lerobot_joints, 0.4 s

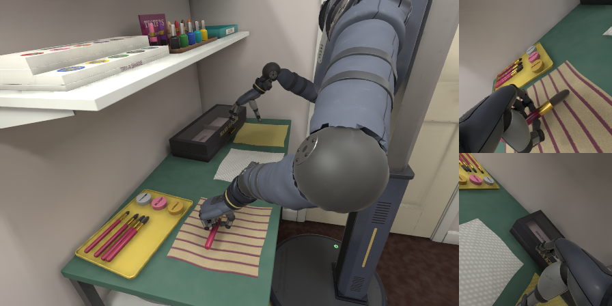R joints -13 16 -8 135 9 -82 9, 384 -192 613, 0 0 -100, 99 16 0, 96, tips 15 -12 123, 21 106 124, 4 106 125, -13 107 122, -28 104 102. L joints 25 68 -82 114 -10 -45 92, 376 296 485, 4 0 -100, -100 4 -4, 5, tips 18 -33 106, 18 -61 108, 6 -44 64, -10 -42 57, -22 -41 53. Torso joints 830. Base. Camera 184 770 1021, 24 -83 -50, -97 -25 -6
{"right_j1.pos": -13.1, "right_j2.pos": 16.5, "right_j3.pos": -8.5, "right_j4.pos": 135.5, "right_j5.pos": 9.4, "right_j6.pos": -82.1, "right_j7.pos": 9.3, "right_grip.pos": 100, "right_thumb_x.pos": 14.9, "right_thumb_y.pos": -12.1, "right_thumb_z.pos": 123.1, "right_index_x.pos": 21.1, "right_index_y.pos": 105.7, "right_index_z.pos": 124.2, "right_middle_x.pos": 3.9, "right_middle_y.pos": 106.4, "right_middle_z.pos": 125.3, "right_ring_x.pos": -12.6, "right_ring_y.pos": 106.7, "right_ring_z.pos": 121.6, "right_little_x.pos": -28.2, "right_little_y.pos": 104.4, "right_little_z.pos": 102.2, "left_j1.pos": 25.4, "left_j2.pos": 68.3, "left_j3.pos": -82.4, "left_j4.pos": 114.4, "left_j5.pos": -9.7, "left_j6.pos": -44.6, "left_j7.pos": 92.1, "left_grip.pos": 5, "left_thumb_x.pos": 17.6, "left_thumb_y.pos": -32.6, "left_thumb_z.pos": 106.0, "left_index_x.pos": 17.9, "left_index_y.pos": -60.9, "left_index_z.pos": 108.0, "left_middle_x.pos": 6.4, "left_middle_y.pos": -44.4, "left_middle_z.pos": 64.4, "left_ring_x.pos": -10.3, "left_ring_y.pos": -42.3, "left_ring_z.pos": 57.3, "left_little_x.pos": -21.6, "left_little_y.pos": -41.1, "left_little_z.pos": 52.5, "t1.pos": 829.6, "forward.pos": 0.0, "left.pos": 0.0, "turn_left.pos": 0.0}

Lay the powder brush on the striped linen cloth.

{"right_j1.pos": -13.2, "right_j2.pos": 16.5, "right_j3.pos": -8.5, "right_j4.pos": 135.5, "right_j5.pos": 9.4, "right_j6.pos": -82.0, "right_j7.pos": 9.3, "right_grip.pos": 100, "right_thumb_x.pos": 14.9, "right_thumb_y.pos": -12.0, "right_thumb_z.pos": 123.1, "right_index_x.pos": 21.1, "right_index_y.pos": 105.6, "right_index_z.pos": 124.3, "right_middle_x.pos": 3.9, "right_middle_y.pos": 106.3, "right_middle_z.pos": 125.3, "right_ring_x.pos": -12.6, "right_ring_y.pos": 106.7, "right_ring_z.pos": 121.6, "right_little_x.pos": -28.2, "right_little_y.pos": 104.3, "right_little_z.pos": 102.2, "left_j1.pos": 21.7, "left_j2.pos": 65.7, "left_j3.pos": -82.5, "left_j4.pos": 112.5, "left_j5.pos": -14.4, "left_j6.pos": -46.0, "left_j7.pos": 95.1, "left_grip.pos": 0, "left_thumb_x.pos": 17.7, "left_thumb_y.pos": -35.2, "left_thumb_z.pos": 104.7, "left_index_x.pos": 18.1, "left_index_y.pos": -57.9, "left_index_z.pos": 106.2, "left_middle_x.pos": 6.4, "left_middle_y.pos": -44.6, "left_middle_z.pos": 65.1, "left_ring_x.pos": -10.5, "left_ring_y.pos": -42.6, "left_ring_z.pos": 57.2, "left_little_x.pos": -21.2, "left_little_y.pos": -41.0, "left_little_z.pos": 52.5, "t1.pos": 829.7, "forward.pos": 0.0, "left.pos": 0.0, "turn_left.pos": 0.0}
